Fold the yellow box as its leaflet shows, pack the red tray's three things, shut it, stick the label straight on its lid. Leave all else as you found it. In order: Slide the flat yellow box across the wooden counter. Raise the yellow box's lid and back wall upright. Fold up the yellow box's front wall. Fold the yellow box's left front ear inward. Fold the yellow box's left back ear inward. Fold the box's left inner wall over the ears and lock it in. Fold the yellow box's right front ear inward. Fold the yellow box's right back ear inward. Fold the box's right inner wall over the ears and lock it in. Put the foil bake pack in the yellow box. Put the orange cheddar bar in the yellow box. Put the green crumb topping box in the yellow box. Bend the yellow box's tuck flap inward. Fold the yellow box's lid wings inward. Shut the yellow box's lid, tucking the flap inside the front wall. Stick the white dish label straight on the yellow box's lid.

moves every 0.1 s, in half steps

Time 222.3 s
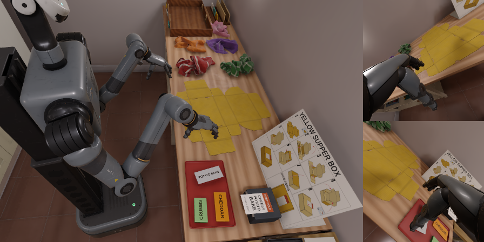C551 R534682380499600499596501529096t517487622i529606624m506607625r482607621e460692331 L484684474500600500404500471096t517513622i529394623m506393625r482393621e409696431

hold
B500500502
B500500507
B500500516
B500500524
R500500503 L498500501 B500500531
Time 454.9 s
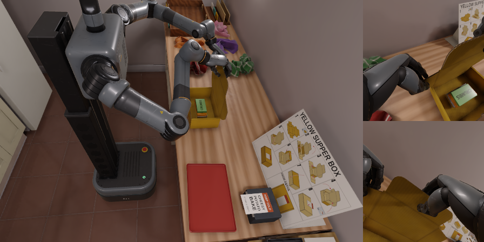C551 R563664458537593504592462510013t517531624i525562625m506560625r486560621e507656369 L561685494480585451402479502008t517466623i525441625m506441624r486442621e466636561

Rt500504500i500496500m500495500r500495500 Lt500496500i500505500m500505500r500505500
Rt500504500i500496500m500495500r500495500 Lt500495500i499505500m500505500r500505500
Rt500504500i500495500m500494500r500495500 Lt500499500i500502500m500501500r500505500
Rt500505500i500495500r500495500 Lt501489496i500505497m500502498r500502499
Rt500505500i500495500m500499500r500499500 Lt503477491i499510495m500504497r500504498
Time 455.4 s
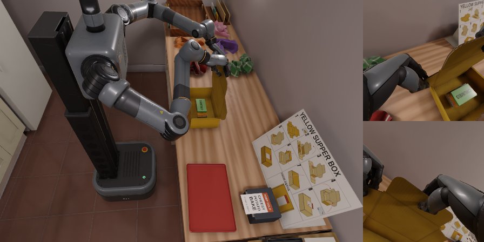C551 R563663458538593504592462510002t517536624i524556625m506554625r487554622e507656369 L561685494480585451402479502001t516464624i524447624m506446624r487447622e466636561

Rt500502499i500499500m500498499r500498499 Lt504470486i499514493m500507496r500506497
R500502500t501512495i500495497m500495497r500497499 Lt504473487r500506498
Rt502522491i499489495m500491496r500495498 Lt504473487i499515493m500508496
Rt504529487i499485493m500490495
Rt504527487r500495498
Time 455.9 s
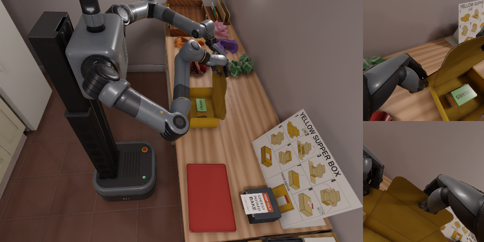C551 R563664458537593504592462510000t517539623i524554624m506553625r487553621e507656369 L561685494481585451402479502000t516461623i524447624m506446624r487447621e466636561

Rt504527487m500490494
Rm500490495
Rt504526488i499485493
R499500498500500497500
R494500500502502487500
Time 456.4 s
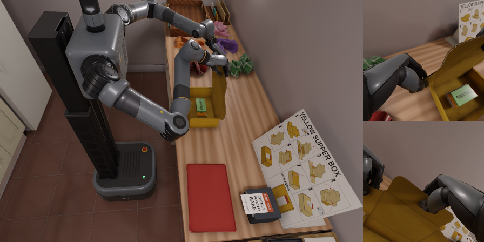C551 R563664458538592504592462510000t517539623i524554624m506553625r487553621e506656368 L561685494481585451402479502000t516461623i524447624m506447624r487447621e466636561

R492502499503502476500e494504487
R490502498504500470500
R490504498504500470500
R490504498504500470500
R490504498505500469500 Lt504474488m500507497r500506497
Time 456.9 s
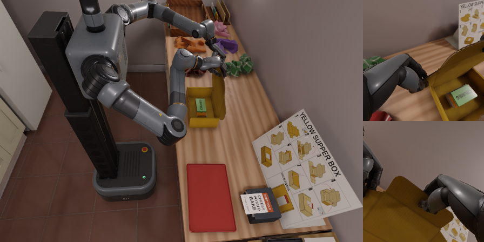C551 R561664458559580506580440509000t517539623i524554624m506553625r487553621e504658365 L561685494481585451402479502000t516461623i524447624m506447624r487447621e466636561

R490504498505500469500
R487504498504502470500e493506492
R487506498505502469500e495504494
R487508498505500469500r501493497
R486510499505500469500
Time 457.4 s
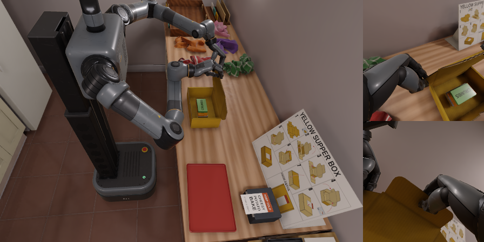C551 R559665458579561508560421507000t517539623i524554624m506553625r487554622e502660362 L561685494481585451402479502000t516462623i524447624m506447624r487447621e466636561

R485510497505500469500
R485512497504500470500
R485514497505500469500
R485518497505500469500
R487522498504500470500e499506511
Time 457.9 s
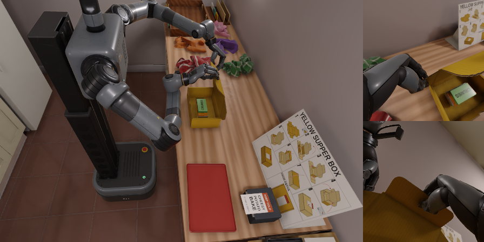C551 R555668457593536510536407504000t517539623i524554624m506553625r487554622e500663363 L561685494481585451402479502000t516462623i524448624m506447624r487447621e466636561

R487526498504500470500e500508516 L500498500
R490530498505500472500e499512517
R493534498505500472500
R496538498505500472500
R502544499505500472500i499486494m500489494
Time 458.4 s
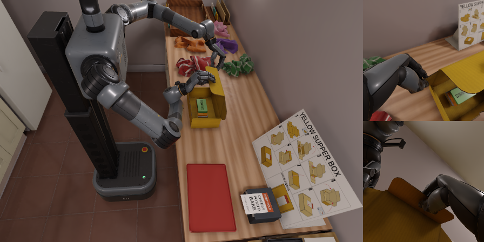C551 R552673457599508510508400501000t517539623i524553624m506553625r487553621e499666367 L561685494481585451402480502000t516462623i524448624m506447624r487447621e466636561

R506544500505500475500
R506530500504500486500
hold
hold
hold
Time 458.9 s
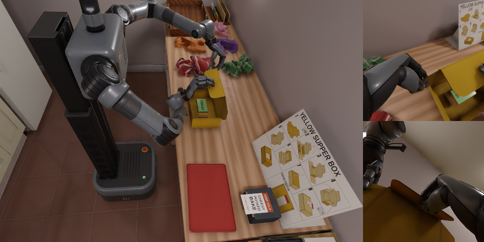C551 R553678457599494511494400499000t516539623i524552624m506553625r487552621e499669372 L561685494481585451402479502000t516462623i524448624m506447624r487447621e466636561

hold
R503490500499500514500t503514495i500494498m500494498r500497499
R502476499497500524500t501500500i500499500m500499500r500499500
R502468499497500527500t500499500i500501500m500501500r500501500
R500466500498502528500t500499500i500502500m500502500r500502500e506484476
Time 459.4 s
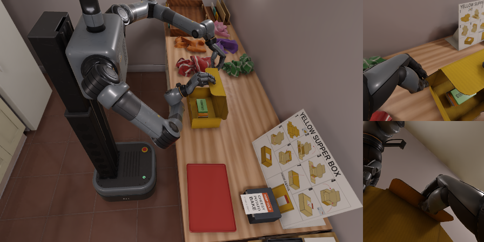C551 R553673457599510510510401501001t517536624i524554624m506554625r487554621e499667368 L561685494481585451402479502000t516462623i524448624m506447624r487447621e466636561

R497466500498500528500t500499500i500502500m500503500r500503500
R492466499498500525500t500498500i500503500m500503500r500503500
R482464497499500520500t500492500i501510500m500510500r499506499
R472460495497500515500t500487500i501514500m500514500r499510499
R458456494498500510500t500484500i502518500m500511499r499514500
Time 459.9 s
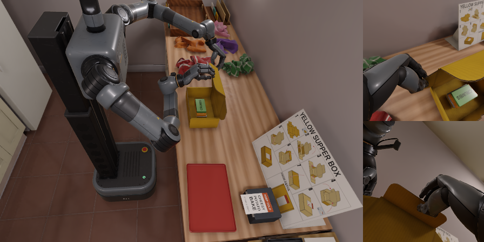C551 R549665457595529510529404503017t517530624i525563624m506563625r486560621e499664362 L561685494481585451402479502000t516462623i524448624m506447624r487448621e466636561

R452456494500500506500t500489500i501512501m500512500e500494494
R469472495m500508500r499510500
R490490498i500502500
hold
R500500500
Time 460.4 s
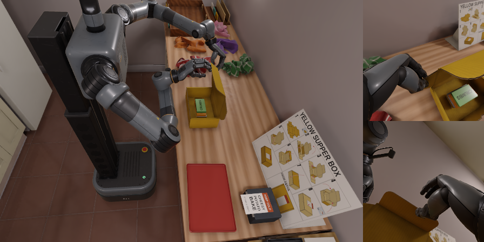C551 R543659456594532510531405503040t516519624i526575624m506575625r485575621e499663361 L561685494481585451402479502000t516462623i524448624m506447624r487448621e466636561

R500498497500502503500t500504500i500497500m500496500r500497500
R504484483496502514500t501505499i500499500m500498499
R507468468492502528500t501511498i500496499m500497499
R508460461492502533500t500501500i500501500m500499500
R510458460492502536500t500504500i500497500m500498500e501474470
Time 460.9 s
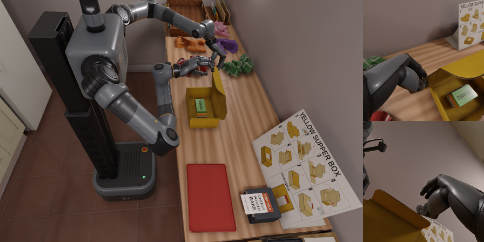C551 R544653449586551507551414507030t517526623i526573624m506572624r485572621e498661356 L561685494481585451402479502000t516462623i524448624m506447624r487448621e466636561

R510460460492502536500t500496501i500500501e503470473
R508460461490504535500t500501500i500499500m500499500
R510462462490504535500t500497500i500499500
R511464461493502535500i500499500
R514476464496500535500 Li499514494m500507496
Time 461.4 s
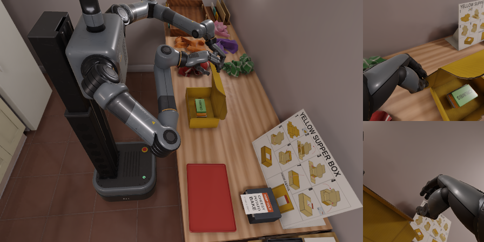C551 R546644438563577501577437511031t517523623i526571625m506571624r485572621e499654351 L561685494481585451402479502000t516462623i524448624m506447624r487448621e466636561

R518490466500498534500e496486483
R523510469506496532500
R529528472512494532500
R530536474515494532500
R530538474516494531500
